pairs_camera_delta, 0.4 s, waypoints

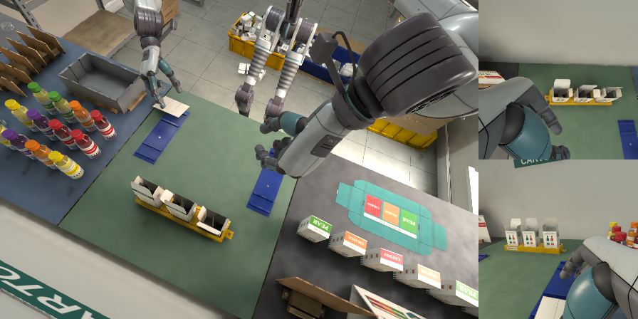R -250 -231 813, 40 75 53, -35 66 -67, 61, tips 21 2 153, 21 113 154, 9 54 93. L 51 -40 451, -44 -22 87, 20 -97 -14, 9, tips 21 -37 153, 23 -80 155, 9 -54 93. Base. Camera 711, 12 -45 -88

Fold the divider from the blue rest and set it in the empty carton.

R: position x=-5 y=+17 z=+35 rotation rx=+0.1 ry=+0.0 rz=+0.1 grip=+1 thumb thumb_x=+0 thumb_y=+1 thumb_z=+0 middle middle_x=-1 middle_y=+0 middle_z=+0 | L: position x=+0 y=+0 z=+0 grip=+1 thumb thumb_x=+0 thumb_y=+1 thumb_z=+0 index index_x=+0 index_y=+0 index_z=+0 middle middle_x=+0 middle_y=+0 middle_z=+0
